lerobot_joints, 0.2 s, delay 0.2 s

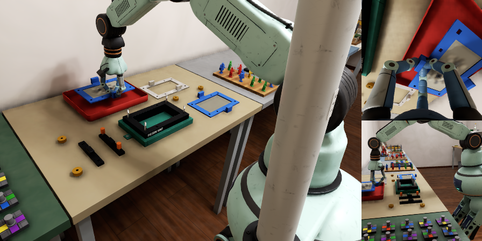R joints -5 50 66 -1 54 3, 622 51 63, 3 0 -100, 100 3 3, 5, tips 0 -15 145, 5 7 143, -5 7 142. Torso joints 268. Base. Camera -133 478 509, 57 -61 -55, -69 -72 8
{"j1.pos": -4.5, "j2.pos": 49.9, "j3.pos": 66.3, "j4.pos": -0.9, "j5.pos": 54.0, "j6.pos": 3.3, "grip.pos": 4, "thumb_x.pos": 0.0, "thumb_y.pos": -14.9, "thumb_z.pos": 144.9, "index_x.pos": 5.4, "index_y.pos": 6.8, "index_z.pos": 142.6, "middle_x.pos": -5.1, "middle_y.pos": 6.9, "middle_z.pos": 142.2, "t1.pos": 268.0, "forward.pos": 0.0, "left.pos": 0.0, "turn_left.pos": 0.0}

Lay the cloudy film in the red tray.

{"j1.pos": -4.5, "j2.pos": 54.6, "j3.pos": 62.6, "j4.pos": -0.3, "j5.pos": 53.2, "j6.pos": 3.8, "grip.pos": 16, "thumb_x.pos": 0.0, "thumb_y.pos": 12.5, "thumb_z.pos": 127.0, "index_x.pos": -19.6, "index_y.pos": -12.1, "index_z.pos": 117.7, "middle_x.pos": 18.9, "middle_y.pos": -12.0, "middle_z.pos": 118.2, "t1.pos": 267.9, "forward.pos": 0.0, "left.pos": 0.0, "turn_left.pos": 0.0}
